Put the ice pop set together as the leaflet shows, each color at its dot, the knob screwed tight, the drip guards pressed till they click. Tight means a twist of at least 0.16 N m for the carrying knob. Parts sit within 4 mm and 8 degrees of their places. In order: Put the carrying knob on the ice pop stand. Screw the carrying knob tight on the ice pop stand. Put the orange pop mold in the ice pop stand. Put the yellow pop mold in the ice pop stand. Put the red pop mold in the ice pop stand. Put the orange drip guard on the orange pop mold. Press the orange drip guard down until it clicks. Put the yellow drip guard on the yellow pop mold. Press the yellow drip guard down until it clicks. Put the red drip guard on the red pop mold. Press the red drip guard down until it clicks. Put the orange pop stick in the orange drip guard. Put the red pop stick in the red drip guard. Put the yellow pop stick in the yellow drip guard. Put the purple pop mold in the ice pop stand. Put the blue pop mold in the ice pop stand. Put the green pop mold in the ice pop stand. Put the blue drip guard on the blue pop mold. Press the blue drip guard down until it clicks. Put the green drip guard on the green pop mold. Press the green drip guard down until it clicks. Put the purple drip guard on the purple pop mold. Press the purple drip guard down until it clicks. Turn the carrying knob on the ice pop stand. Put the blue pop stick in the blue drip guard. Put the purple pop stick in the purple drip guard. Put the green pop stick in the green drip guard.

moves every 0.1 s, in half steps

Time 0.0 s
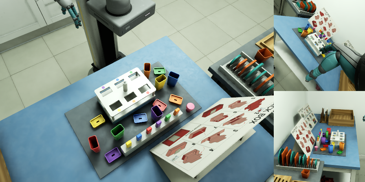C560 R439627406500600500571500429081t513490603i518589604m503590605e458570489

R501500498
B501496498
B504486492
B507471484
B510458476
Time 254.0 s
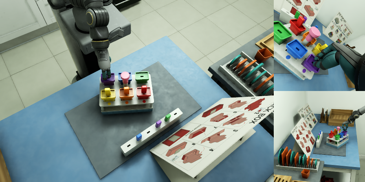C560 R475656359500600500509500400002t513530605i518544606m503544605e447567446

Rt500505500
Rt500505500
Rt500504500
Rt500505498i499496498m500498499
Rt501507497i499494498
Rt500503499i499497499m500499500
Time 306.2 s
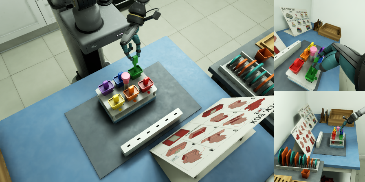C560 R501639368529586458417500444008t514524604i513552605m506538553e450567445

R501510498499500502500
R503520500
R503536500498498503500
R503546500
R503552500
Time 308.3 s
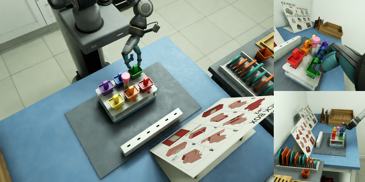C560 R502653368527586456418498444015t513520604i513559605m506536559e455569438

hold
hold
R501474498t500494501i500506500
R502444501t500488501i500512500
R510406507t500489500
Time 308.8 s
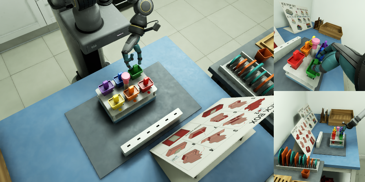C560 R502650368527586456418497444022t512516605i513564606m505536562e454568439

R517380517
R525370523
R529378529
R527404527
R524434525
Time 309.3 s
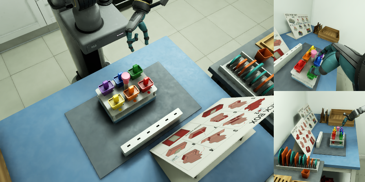C560 R507627373528586456418498444032t512509604i513571605m505536562e449567447

R518476516
R513508510
R505520504
hold
hold
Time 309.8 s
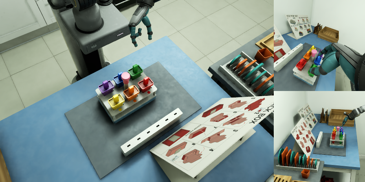C560 R509625375527586456418498443032t512509604i513571605m505536562e449567447

hold
hold
R498484496503492502500t500504500i500497500
R496472492505482504500t500509500i500492500
R491476486510468507500t500513500i500488500
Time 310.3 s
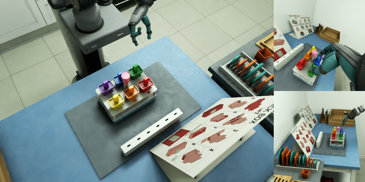C560 R509623375529587459421498439025t512513604i513566605m505536562e448567448

R487496480513454510500t500512500i500488500
R484516478515444514500t500502500i500497500
R484528478515438516500t501506499i501493499m500500498
R485534479515434521500t500501500i500497500m500500501
R490538480513434522500t500501500i500496499m500500501
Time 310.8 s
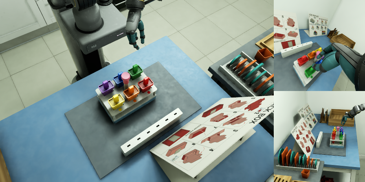C560 R506627372531593481451498413011t513522604i513556605m505536561e444567453

R491540481511434523500t500504499i500494498m500500499
R490540483509434522500t500499500i500499500m500500501
R490540483508434523500t500503500i500497500m500501500
R492540484505434524500t501506499i501495499m500500498
R494540485502434524500t500500501i500501500m500500501
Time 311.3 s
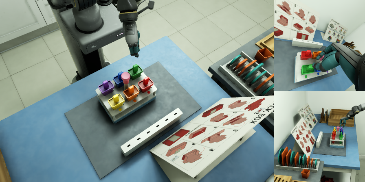C560 R504636369520598498495499400005t513526604i514551604m505537561e443567452

R495540486499434524500i500504501m500500501
R494542488497434525500i499505501
R496542489497436525500
R496544492495444521500t500499500
R498542493495454516500
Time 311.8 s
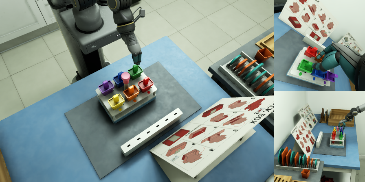C560 R503644368503600502537500407010t513523605i513555605m505537562e445567447

R498532496
R498518499498484506500
hold
hold
R498500499500500500500
hold
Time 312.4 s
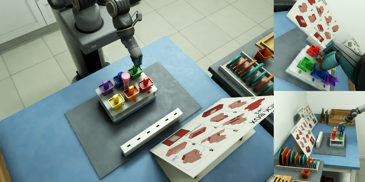C560 R503647367500600500546500411010t513523605i513555605m505537562e446567446

R501504498500494500500
R502514501500484500500
R502522501500480500500
R500526500500484500500
R498522499
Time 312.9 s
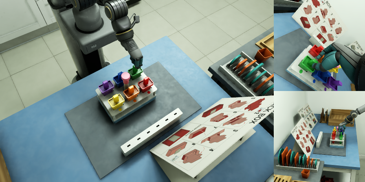C560 R503651368500600500554500416010t513523605i513555605m505537562e446567445

R500516500
R500510500
hold
hold
hold
Rt500506500i500496501
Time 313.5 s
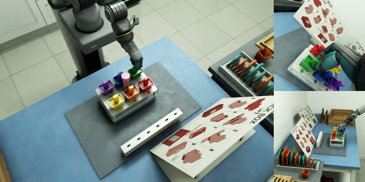C560 R503652368500600500554500416010t513523605i513555605m505537562e447567444

hold
Rt500506500i500495500
Rt500505500i501493500
Rt500505500i501493500
Rt500503499i501496499
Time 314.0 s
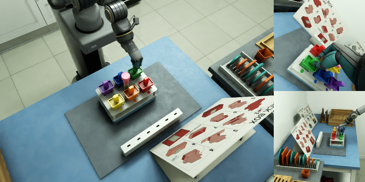C560 R503652368500600500554500416002t513529605i513550607m505537562e447567444

Rt501507497i501493496m500500498
Rt501509496i501492496m500500497
Rt501511497i501491497
Rm500500497
Ri502490497
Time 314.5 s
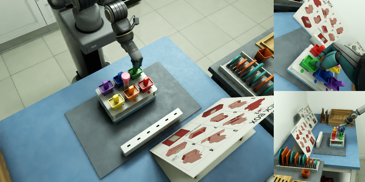C560 R503652368500600500554500416001t513530605i513550606m505537560e447567444

Rm500500497
hold
hold
R500500497498498499500m500500498
R500502497t501507498i501492498
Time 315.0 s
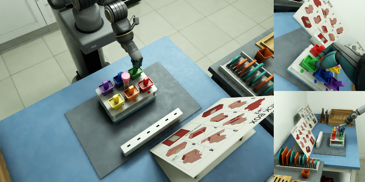C560 R503652368500600500555500416001t513530605i514550606m505537556e447567444

Rt500502499i500497499m500500499
Rt500499500i500501500m500500501
Rt500499500i500501500
Rt500498500i500502500
Rt500498500i500503500
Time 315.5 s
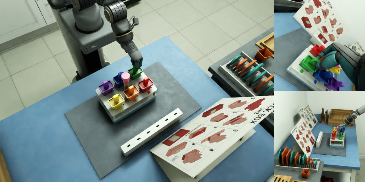C560 R503653368500600500555500417004t513527605i514551606m505537557e447567444

Rt500495500i499505500m500500501
Ri499504500m500499503
Rt500497500i499502500m500500504
Ri500500499m500500504
Rt500500499m500500502
Rm500500502
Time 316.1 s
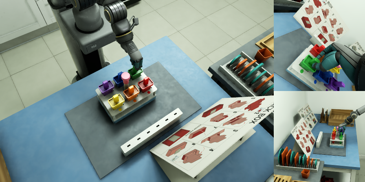C560 R503653368500600499555499417010t513524605i513555605m505537561e447567444

hold
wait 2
R501478498t500493500i499507500
R503454500t500488500i499512500
R511422506t500485500i500515500
R524400515i500510500
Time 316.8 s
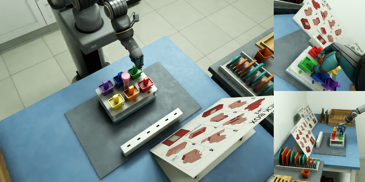C560 R503647368500600499555499417024t513514604i513565605m505537562e445567446

R540386527
R553384536
R561394542
R563412542
R557442537
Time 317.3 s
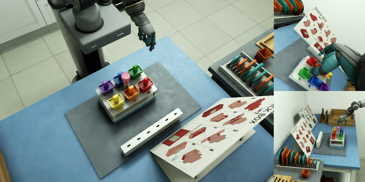C560 R513625375500600499555499417033t513508604i513570605m505537562e442567451

R549472531
R533504522501498498500
R520524513
R508524506
R503516502
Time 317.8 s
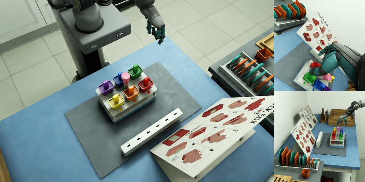C560 R520625379501600500556500417033t513508604i513570605m505537562e444567450

R501506498500500500500
hold
hold
R498500499
hold
